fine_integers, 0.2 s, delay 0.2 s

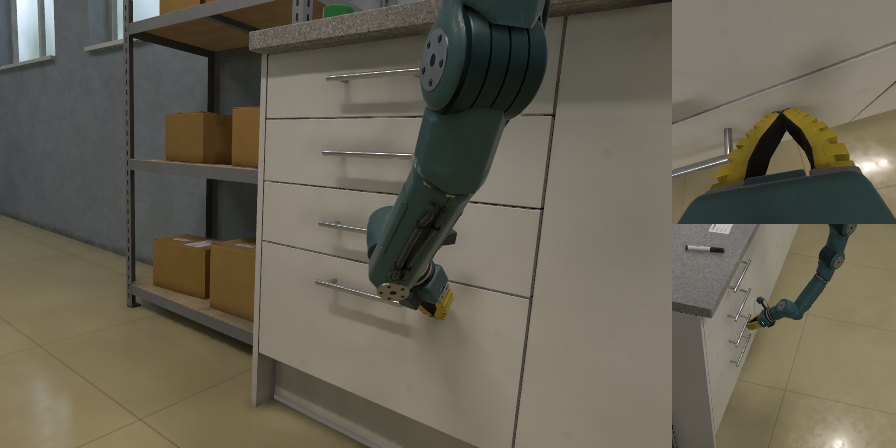R 119 -288 383, -1 -75 -66, -100 5 -5, 0. Camera -198 435 640, 60 -78 -14, -79 -62 6
11868,-28764,38254,16644,-17833,8002,0

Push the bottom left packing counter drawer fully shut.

11860,-27685,38855,16635,-17839,7996,0
